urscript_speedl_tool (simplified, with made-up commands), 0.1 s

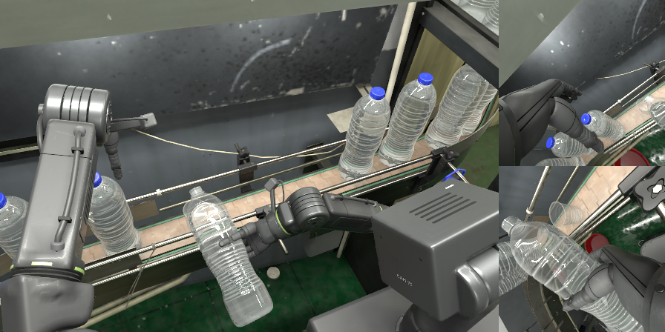R -55 797 437, -90 0 -45, -16 94 31, 76, tips 12 -2 105, 16 88 104, 2 85 106, -12 85 103, -24 88 85. L -229 530 467, 0 100 0, 37 0 -93, 81, tips 13 10 103, 18 -89 104, 3 -90 105, -11 -90 102, -24 -88 86. Camera 1842, 0 77 64, 100 0 0

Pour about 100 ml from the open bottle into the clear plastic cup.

right: speedl(in_tool([-0.009, 0.010, 0.003, 0.04, 0.01, 0.32]), a=5)
right: rq_move(63)
right: set_thumb([0.000, 0.000, 0.000])
right: set_index([0.000, 0.000, 0.000])
right: set_middle([0.000, 0.000, 0.000])
right: set_ring([0.000, 0.000, 0.000])
right: set_little([0.000, 0.000, 0.000])
left: speedl(in_tool([0.000, 0.000, 0.000, 0.00, 0.00, 0.00]), a=5)
left: rq_move(0)
left: set_thumb([0.000, 0.000, 0.000])
left: set_index([0.000, 0.000, 0.000])
left: set_middle([0.000, 0.000, 0.000])
left: set_ring([0.000, 0.000, 0.000])
left: set_little([0.000, 0.000, 0.000])
